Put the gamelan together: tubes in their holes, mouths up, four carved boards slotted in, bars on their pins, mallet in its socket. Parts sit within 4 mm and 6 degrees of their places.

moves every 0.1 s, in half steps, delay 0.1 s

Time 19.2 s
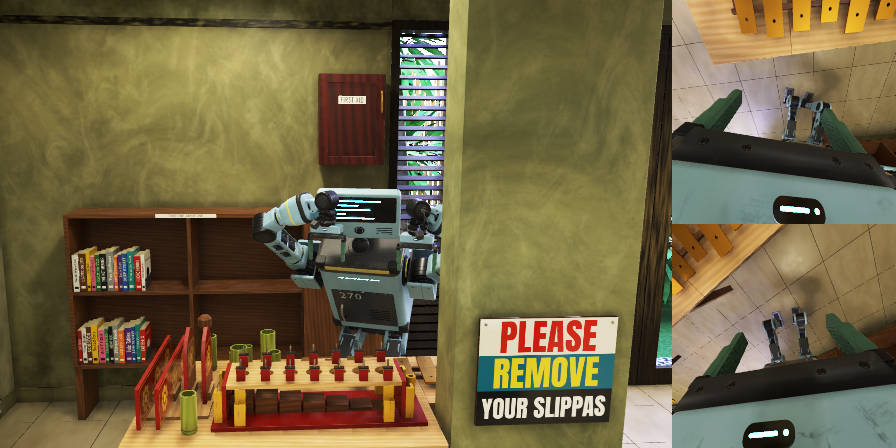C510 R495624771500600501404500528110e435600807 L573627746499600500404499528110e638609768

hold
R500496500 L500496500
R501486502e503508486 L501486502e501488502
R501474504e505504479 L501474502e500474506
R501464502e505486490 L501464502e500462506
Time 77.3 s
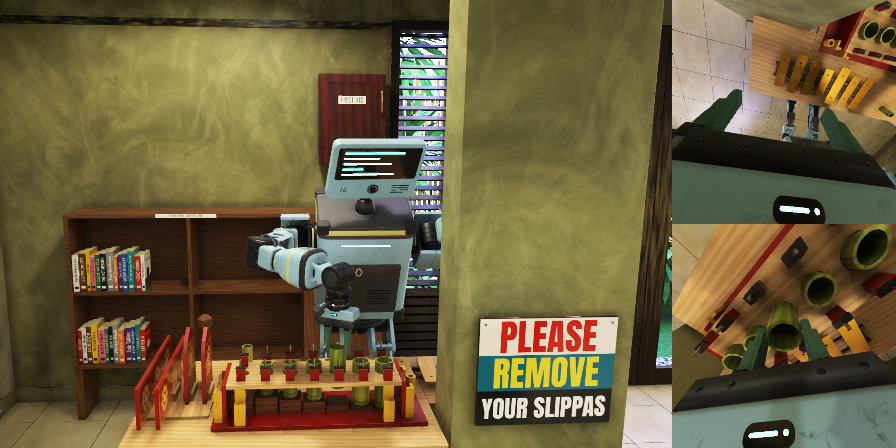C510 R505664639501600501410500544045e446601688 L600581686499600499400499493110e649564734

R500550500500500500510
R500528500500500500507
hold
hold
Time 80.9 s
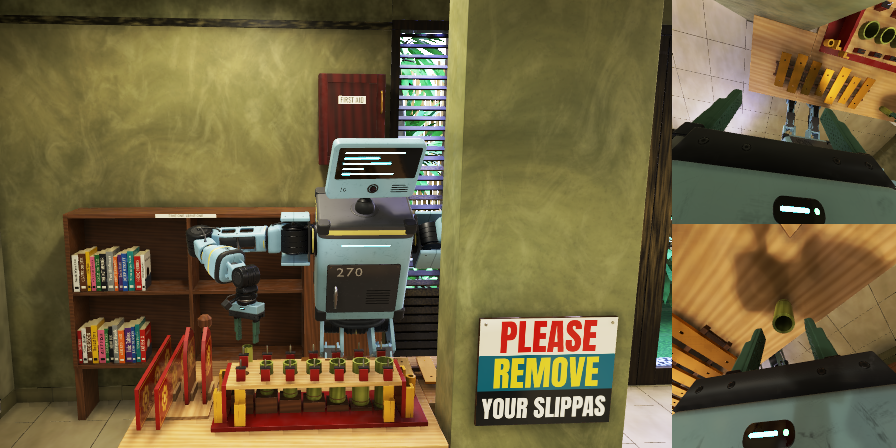C510 R431681710501600501410501544056e381606766 L600581687499600499400499493110e649563734

R500544500
R500526500
R500508500
hold
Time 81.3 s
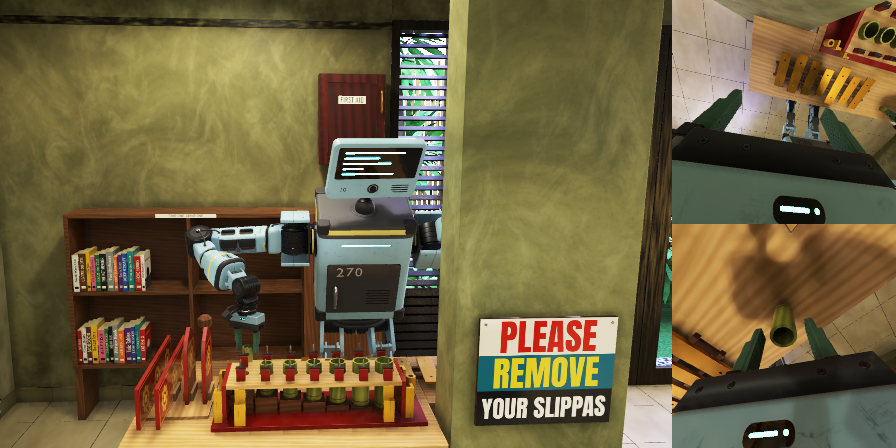C510 R431686710501600501411501545056e382606764 L600581687499600499400499493110e649563734

R500500500498500501466
hold
R500500500500500500500
hold
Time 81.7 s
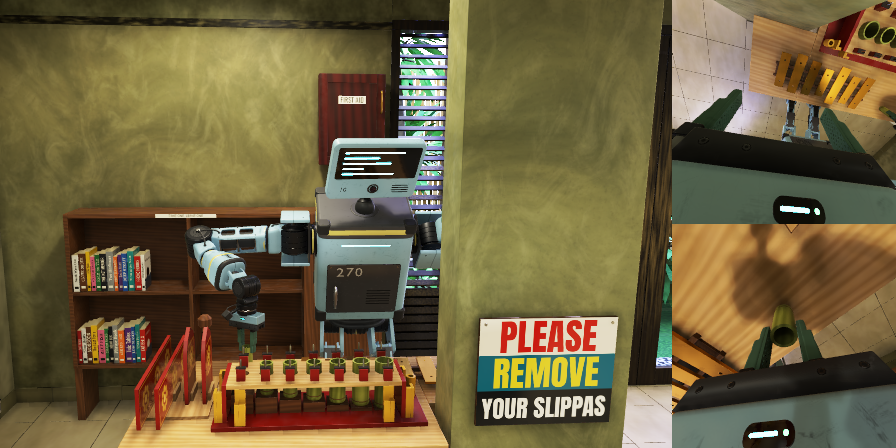C510 R431686710501600500411501545033e382606764 L600581687499600499400499493110e649563734

hold
hold
R501476497
R502450493e502502512
R504428473500496500500e500500494
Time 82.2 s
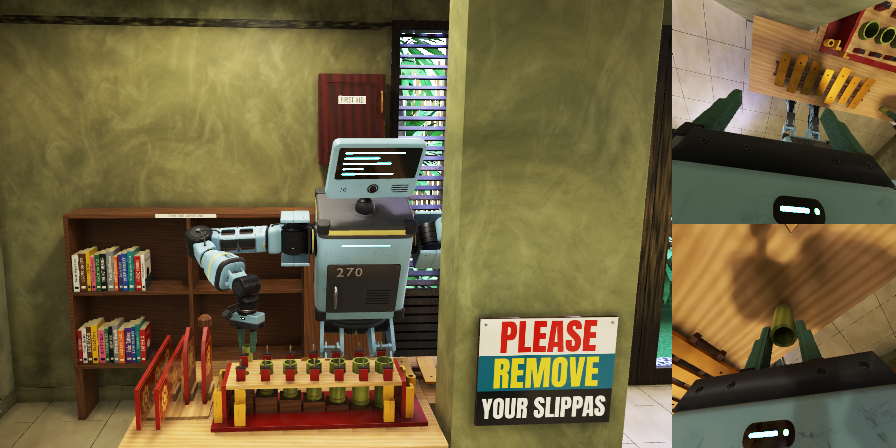C510 R432683710501600500411501545033e382606765 L600581686499600499400499493110e649563734

R506418448500490500500e502496465
R507420424500484500500
R509432413502482499500
R511438406500482500500
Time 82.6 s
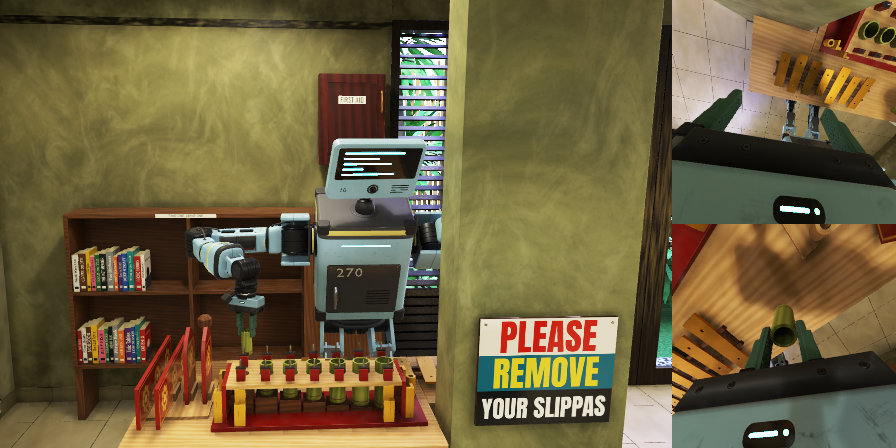C510 R433666698501600500407501536033e383605754 L600581687499600499400499493110e649564734

R513440405500482500500e522478412
R511440406500482500500e525470420
R510442404498482501500
R509444407498482501500
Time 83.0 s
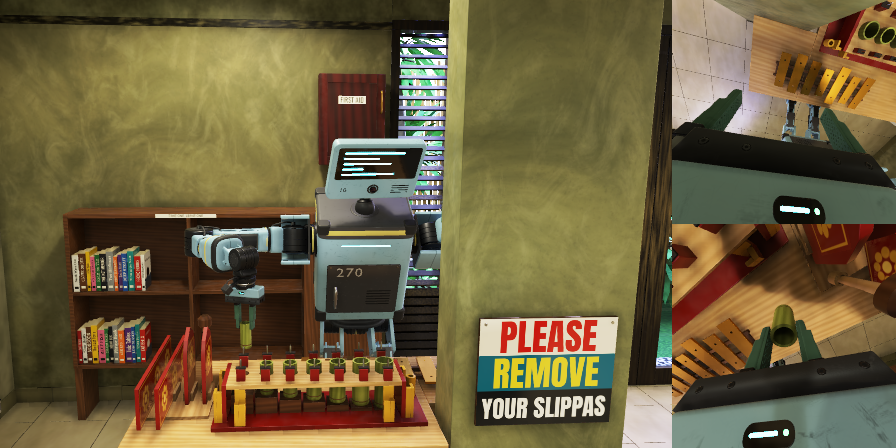C510 R435652675501600500402501522033e388599736 L600581687499600499400499493110e649563734

R511442406500482500500
R511440406500482500500
R511442406498480501500
R509442407498480501500e558468433
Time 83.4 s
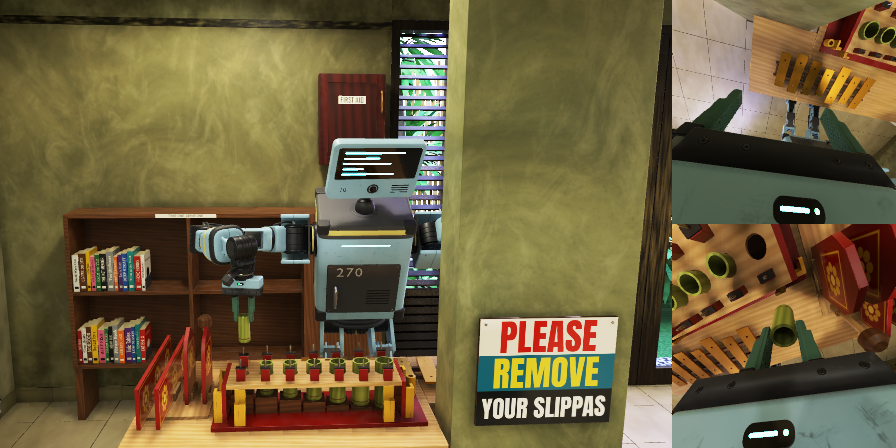C510 R437640657502600501400502509033e398594720 L600581687499600499400499493110e649563734

R510450408498482501500e564466433
R508484415499484503500
R507528429499486503500
R502572456
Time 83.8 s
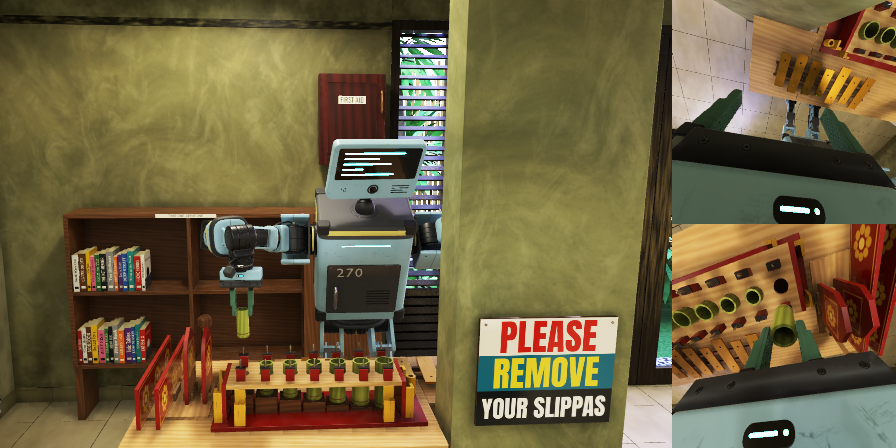C510 R439634638501600501400501496033e411590707 L600581687499600499400499493110e649564734

R499598485498498501500
R496590500
R496564501
R501534502
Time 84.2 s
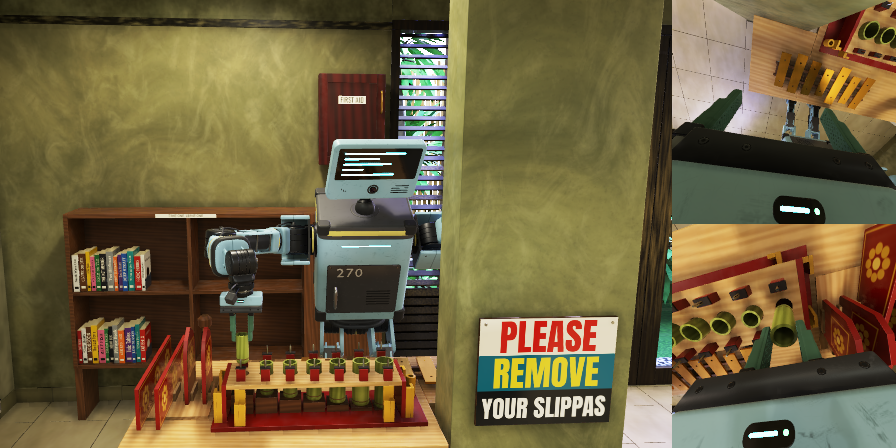C510 R439652634501600500400501494033e411598706 L600581687499600499400499493110e649564734

R501512502
hold
hold
R498506501
R498512501
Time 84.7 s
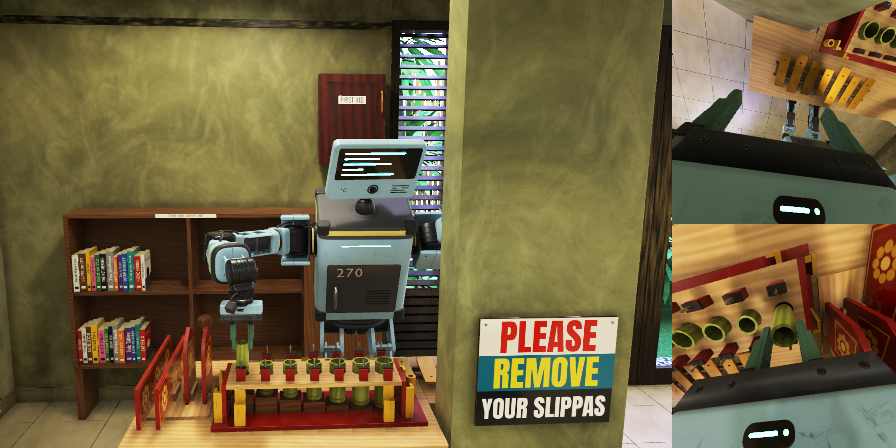C510 R439654634501600500400501494033e411599706 L600581687499600499400499493110e649564734

R499518503
R501520502
R500518500
R500514500
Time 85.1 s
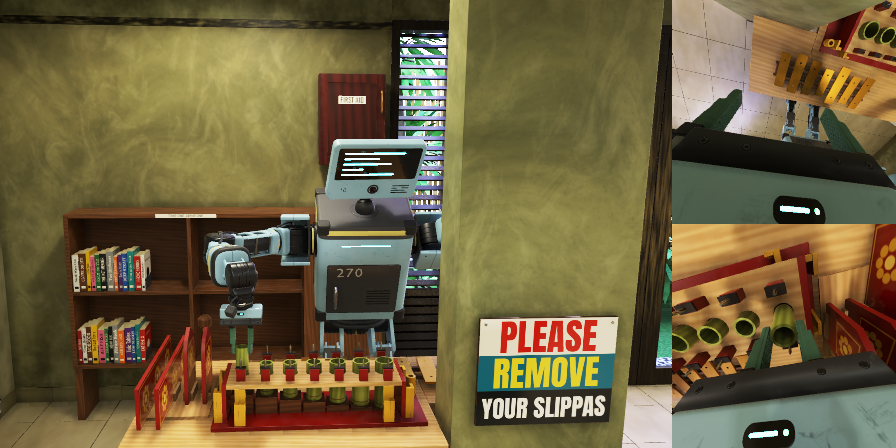C510 R439658634501600500400501494033e411600706 L600581687499600499400499493110e649564734

hold
R500502500
hold
hold
R500518500
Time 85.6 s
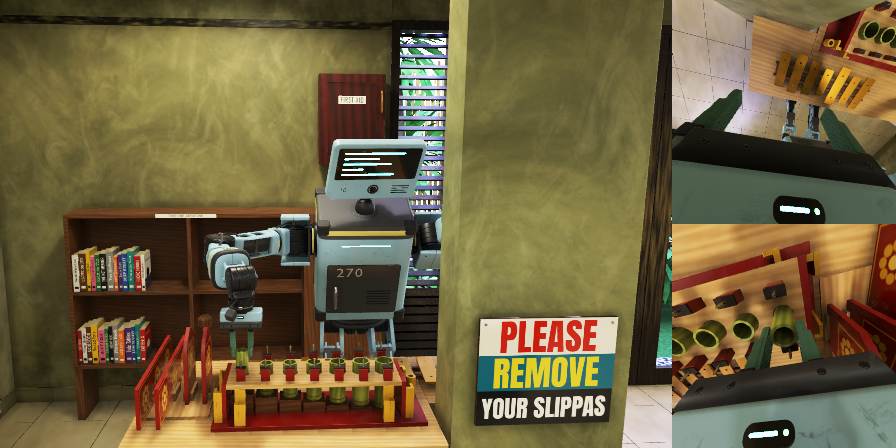C510 R439659634501600500400501494033e410601706 L600581687499600499400499493110e649564734

R500538500
R500546500
R500542500498500501510
R500526500500500500507
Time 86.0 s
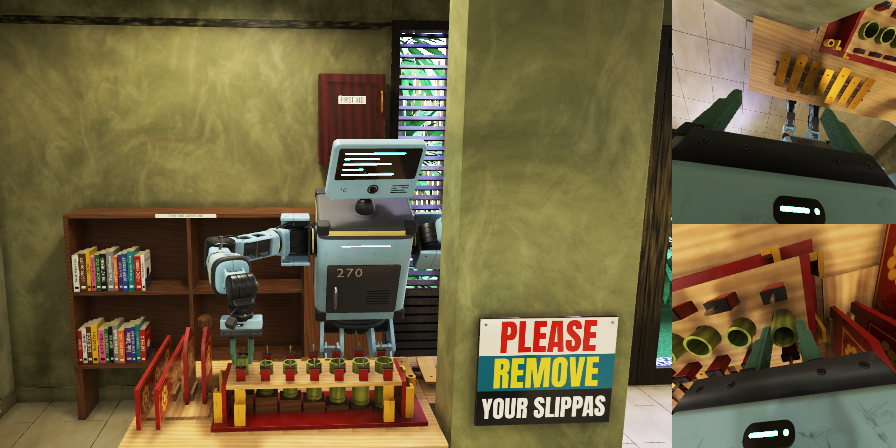C510 R439667634501600500400501494034e411605705 L600581686499600499400499493110e649564734

R500508500500500500500
hold
R500496500
R500478500e500484500
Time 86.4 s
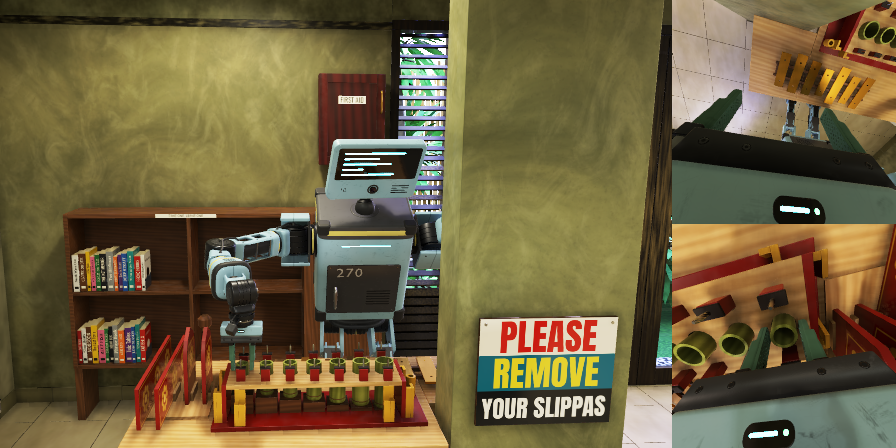C510 R439669634501600500400501494040e411605705 L600581687499600499400499493110e649564734

R496454501
R485434510496500500500
R471428524493500498500
R453434535489500498500
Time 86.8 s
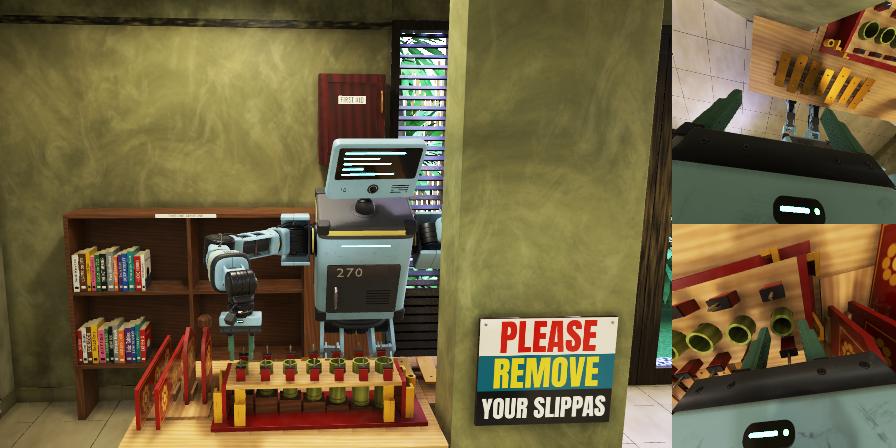C510 R437658636501600498400501494040e406599710 L600581686499600499400499493110e649564734

R440446545485500499491
R433458549485500499500
R432462552484500498500
R430466553484500498500
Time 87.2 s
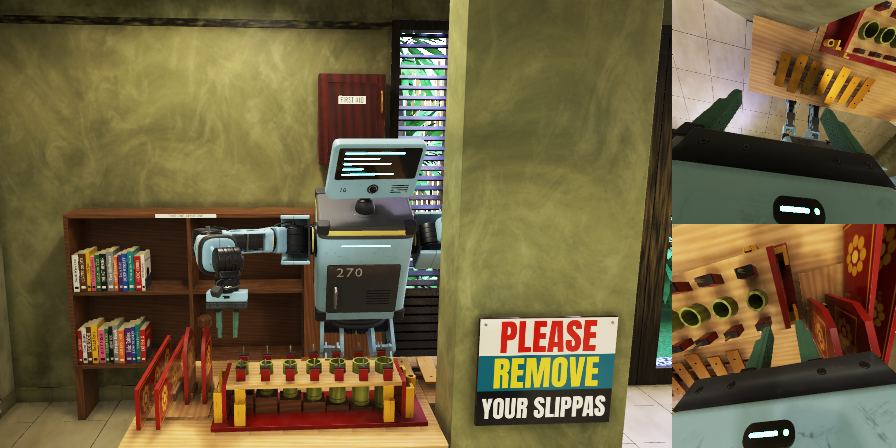C510 R422646647502599485400501494031e393598727 L600581687499600499400499493110e649564734

R431468550485500499500
R443478541487500499500
R458492531491500499500
R479498517496500500500
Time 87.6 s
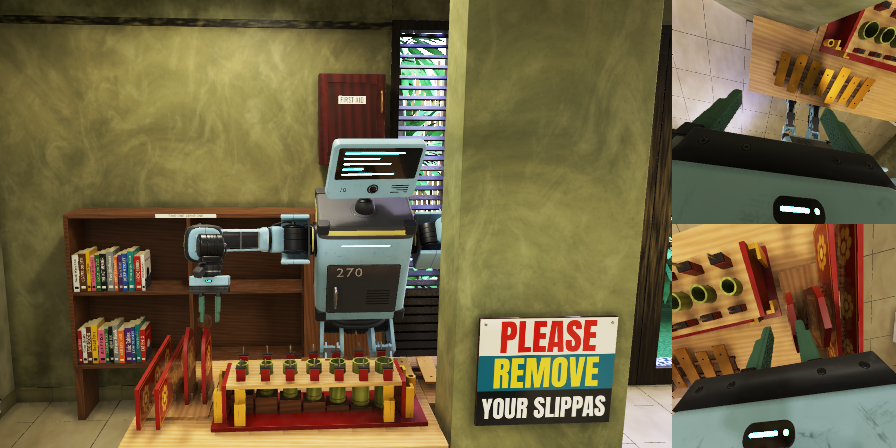C510 R411641656503597475400501494031e386600743 L600581687499600499400499493110e649564734

hold
hold
hold
R500516500
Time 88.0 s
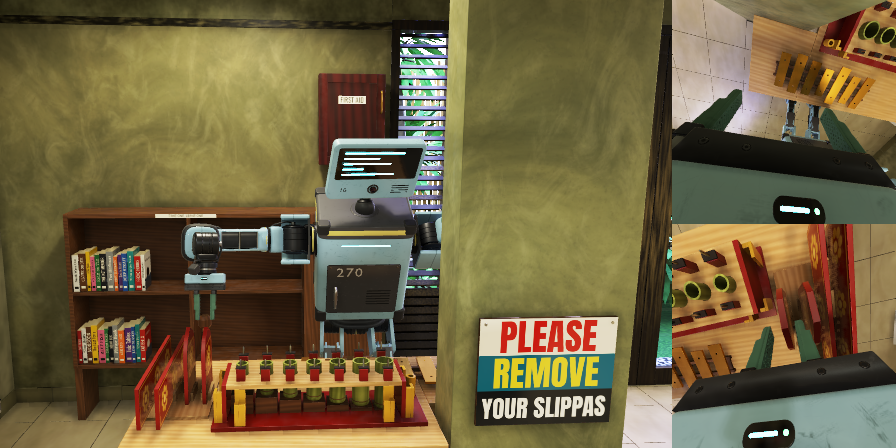C510 R409641657503597474400501494031e385600744 L600581687499600499400499493110e649564734

R500534500
R500552500
R500558500
R500554500
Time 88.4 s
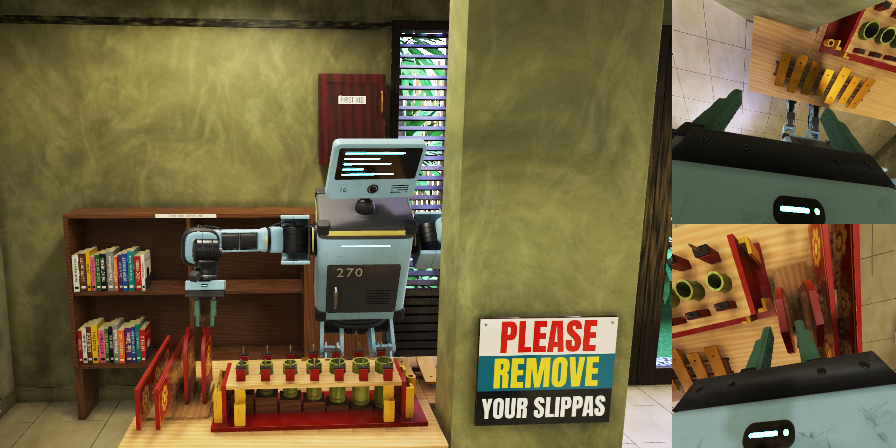C510 R410650657503597475400501494031e385602744 L600581687499600499400499493110e649564734

R501542502
R500522500
hold
R500500500
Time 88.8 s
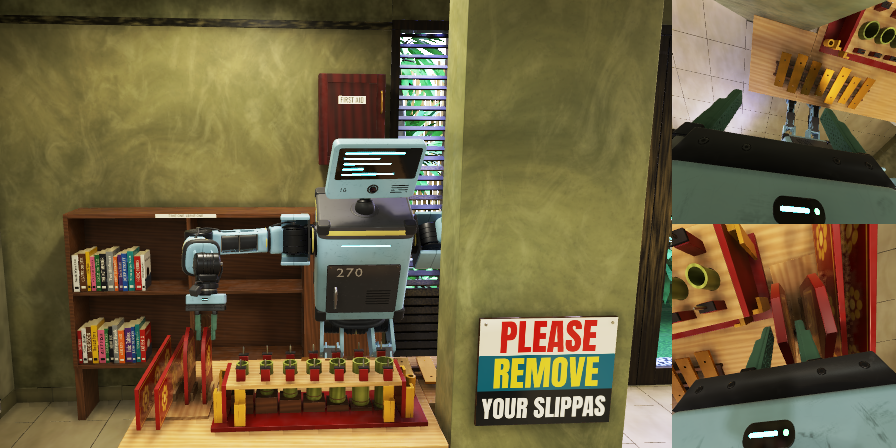C510 R410657657503597474400502494031e385603744 L600581687499600499400499493110e649563734

R500500500500500500469
hold
hold
hold
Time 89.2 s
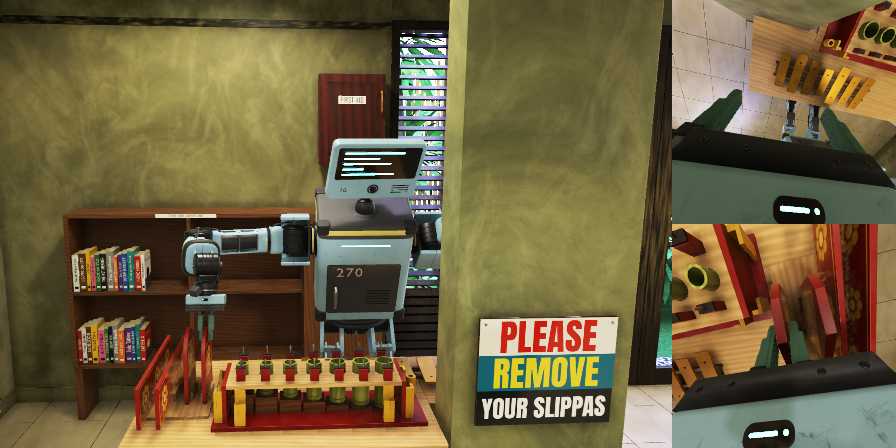C510 R410657657503597474400502494011e385603744 L600581687499600499400499493110e649564734

hold
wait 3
R500476500
R500450500
R500418500
